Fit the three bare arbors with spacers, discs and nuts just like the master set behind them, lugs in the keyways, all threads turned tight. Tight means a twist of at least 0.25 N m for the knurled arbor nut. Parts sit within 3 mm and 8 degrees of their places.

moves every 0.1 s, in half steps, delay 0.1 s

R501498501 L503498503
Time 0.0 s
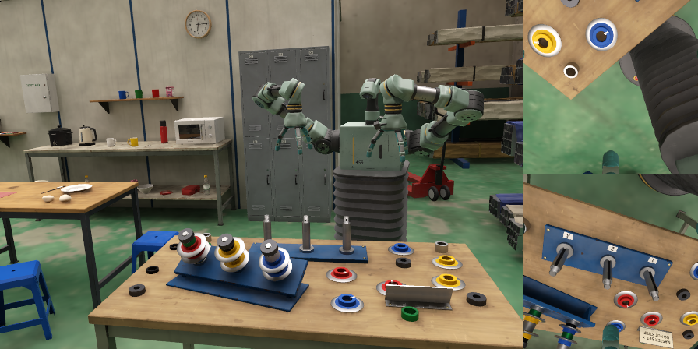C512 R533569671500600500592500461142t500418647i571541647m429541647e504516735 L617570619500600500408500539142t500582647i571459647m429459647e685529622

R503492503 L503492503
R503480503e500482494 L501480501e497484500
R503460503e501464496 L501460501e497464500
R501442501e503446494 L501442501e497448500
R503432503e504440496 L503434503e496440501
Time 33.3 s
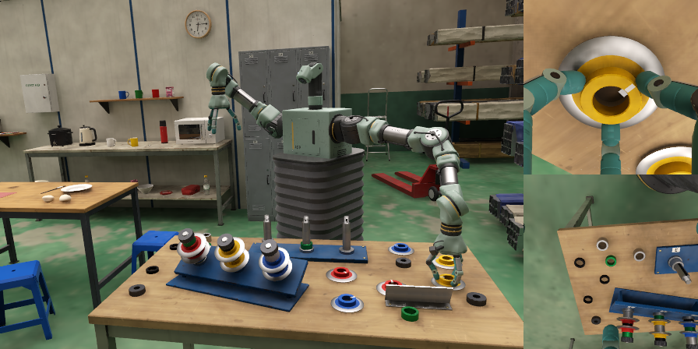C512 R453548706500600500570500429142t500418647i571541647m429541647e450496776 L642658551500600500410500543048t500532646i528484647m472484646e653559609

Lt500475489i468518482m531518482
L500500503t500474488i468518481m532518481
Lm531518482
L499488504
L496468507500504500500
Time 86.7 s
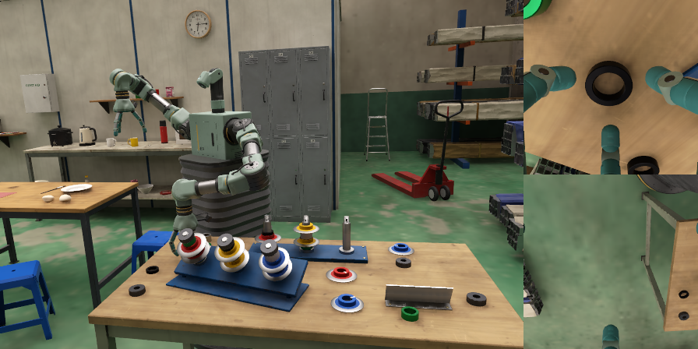C512 R341548729500600500569500428142t500418647i571541647m429541647e339496799 L423655620500600500579500438065t500541646i535480646m465479646e492582615

L503526506
L501528504t500497500i497502500m503502500
L501522501t500489500i490506500m510506500
L501514501
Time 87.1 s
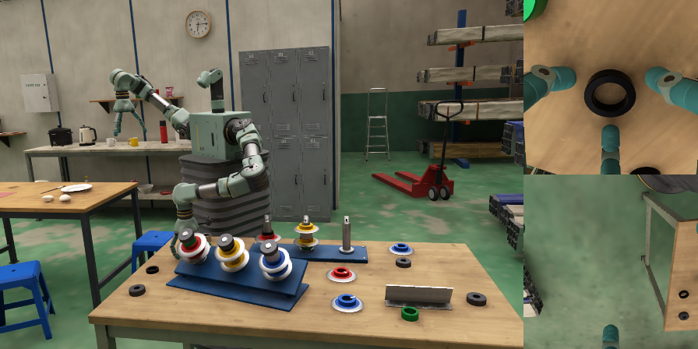C512 R341548729500600500569500428142t500418647i571541647m429541647e339496799 L423660621500600500579500438063t500539646i534480646m466480646e492584616

L501506501t500489500i490506500m510506500
Lt500498499i496502499m504503499
Lt500489496i485508494m515509494
Lt500480491i474515486m526515486
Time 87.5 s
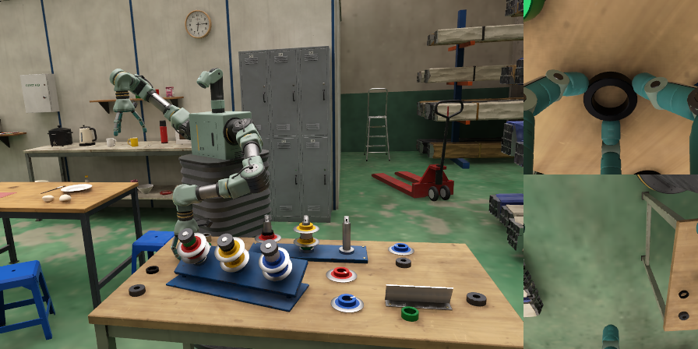C512 R341548729500600500569500428142t500418647i571541647m429541647e339496799 L423660621500600500579500438043t500529646i525485646m474485646e492585616

Lt500474488i469518481m532518481
hold
L501490501
L501470501
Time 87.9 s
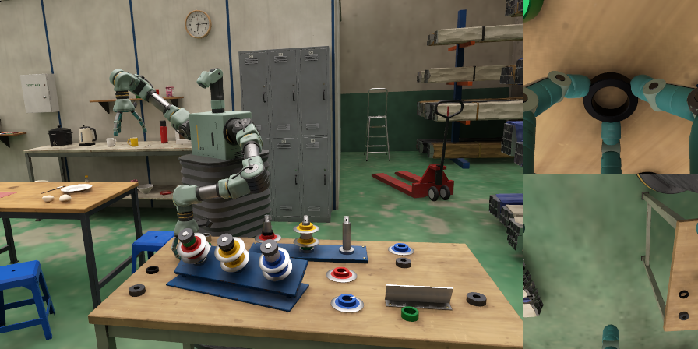C512 R341548729500600500569500428142t500418647i571541647m429541647e339496799 L423661621500600500579500438038t500527645i523486645m476486645e492585616

L501438501
L501402501
L504382501
L509376503
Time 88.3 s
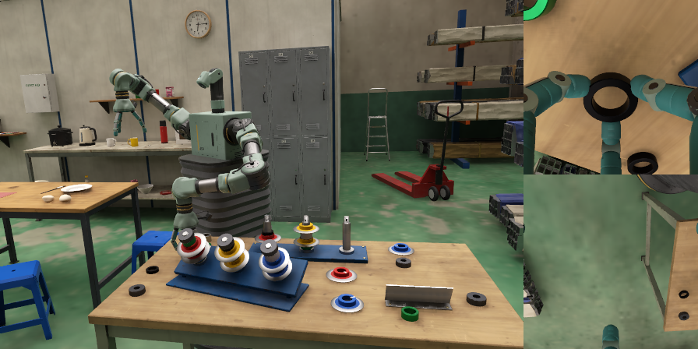C512 R341548729500600500569500428142t500418647i571541647m429541647e339496799 L424651621500600500579500438038t500527645i523486645m476487645e493582615

L527390504
L554412502e549442495
L588434501
L619448501
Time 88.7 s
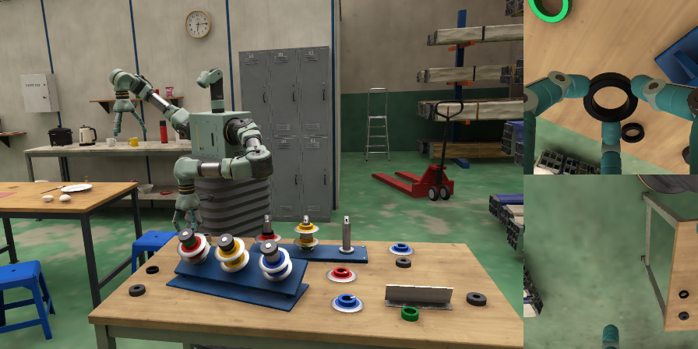C512 R340548729500600500569500428142t500418647i571541647m429541647e339496800 L429634621500600500579500438038t500527645i523486645m476487645e497572613

L641456500
L653458500i471519482
L657458501
L658458503
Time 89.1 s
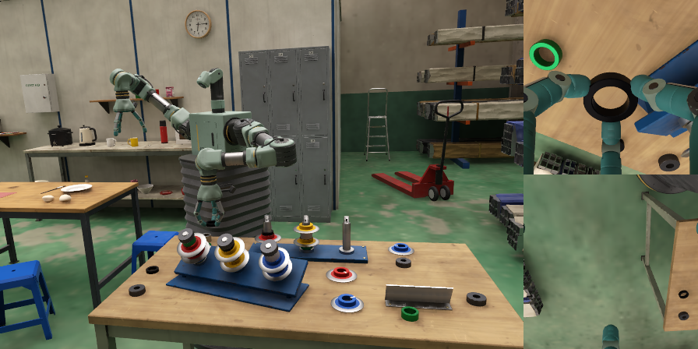C512 R341548729500600500569500428142t500418647i571541647m429541647e339496800 L451626620500600500579500438038t500527645i523487645m476487645e518563618

L658458503
L657458501
L657462501
L658468503
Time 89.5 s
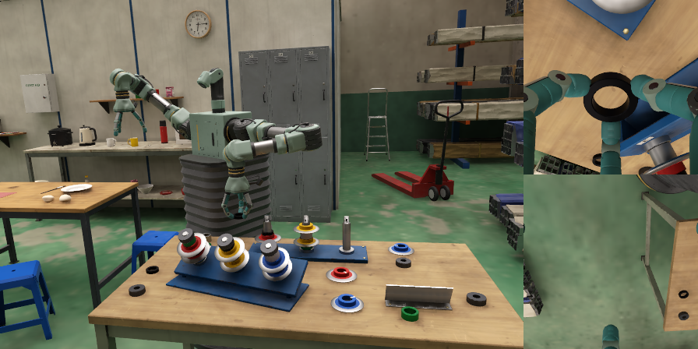C512 R341548729500600500569500428142t500418647i571541647m429541647e339496799 L477620620500600500579500438038t500527645i524487645m476486645e543552632

L661474503e596442631
L661480503
L661484503
L661486503
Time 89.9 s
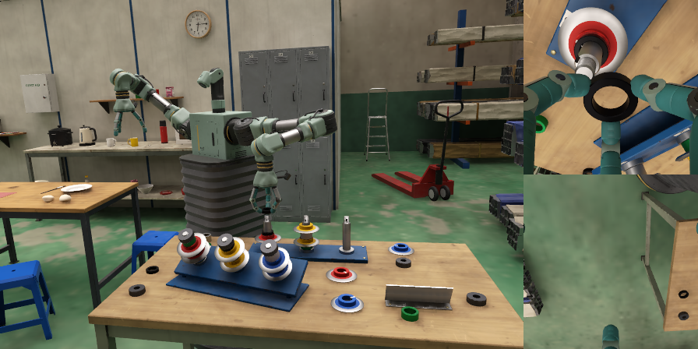C512 R341548729500600500569500428142t500418647i571541647m429541647e339496799 L504616620500600500579500438038t500527645i524487645m476486645e560542654

L653490503
L637492502e526478583
L612506502
L579524501
